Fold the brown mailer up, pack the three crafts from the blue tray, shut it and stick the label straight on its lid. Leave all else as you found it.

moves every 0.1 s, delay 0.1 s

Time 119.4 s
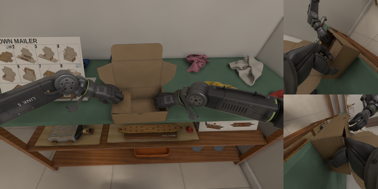C545 R520614349495586550400497496012t508523605i518549604m504546605r490552602l477551591e604563290 L466600343514593533401514501031t513486605i517454592m503432605r490434602l477433591e383564281 E498545

Lm500502500
Li501481500
L499501499500499501500i500505501m500499500r500498500l500498500
Rm500499499 Lt501480496i499515503m500505500
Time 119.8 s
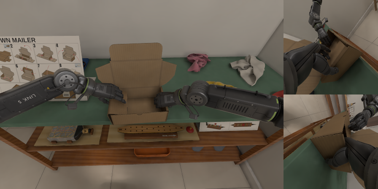C546 R520614348496587550400498496009t511526605i518549604m503547605r490552602l477551591e605563288 L467600342515594531401516501049t513486605i518413604m503436605r490435602l477433591e384564280 E498545

Rt502512497i500499500m500498499 L498501499499499500500t503466489i499523502m500509498
R500501500500498501500t503520493i499494498m500496498r500499500 L498499500496499496500t504463485i499522500m500511497
R502502501500497501500t505529488i499489496m500493497r500498499l500499500 L499498500493499492500t502478491i499512499
R502502502500496501500t505530486i499490495 L502498500492500490500t500485496i500507498m500510499r500506500l500505500
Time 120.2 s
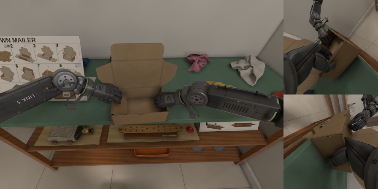C546 R521614348496587550400498495006t511527604i517546604m503546604r490551602l477551591e605563288 L466600342517594529402517500016t514467601i517437606m503441604r490433602l477432591e384564280 E498545

R502503502500496501500t505530486m501493497r500498500 L503500499493501491500t499496501i500500499m500507500r500508500l500508500
Rr500499500 L504501499495501493500t499500501i501496500m500505500
Ri500492497l500499500 L505502499496501494500t499501500i500493500m501503499
R500503500501499501500r500499500 L506504500t499501500i500494500
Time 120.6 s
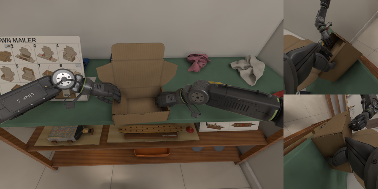C546 R521614349494587549400498492004t511529604i517545603m504546605r490549601l477550591e606563288 L467599342526594522404526499017t513470603i518436605m503444605r490440602l477439591e384566280 E498545

L507505500t499500500i500495500m501501500
L507506501499500501500t499500500
L506507501500499505500i500497500m500499500
Rr500499500l500499500 L505509501502498508500t499498500
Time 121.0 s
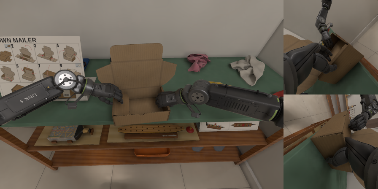C546 R522614349495586550400498493004t511528604i517545603m504546605r490548601l477549591e606562288 L468601342527594520404528499027t513477604i518431605m504445605r490441602l477440591e385567280 E498545

L505511502505498511500t500497500i500498500
L504512502508498511500m500500501
L503512503510498511500
L502509502508498507500
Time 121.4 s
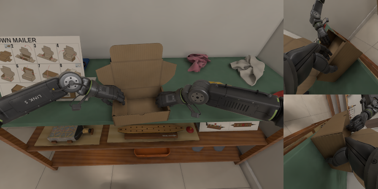C546 R522614349495587550400498493004t511529604i517545603m504546605r490548601l477548591e606562288 L469604343516595526402518498032t513480605i517429605m504443605r490441602l477440591e386566282 E498545

Lt500495499
hold
L501502501501500501500
hold
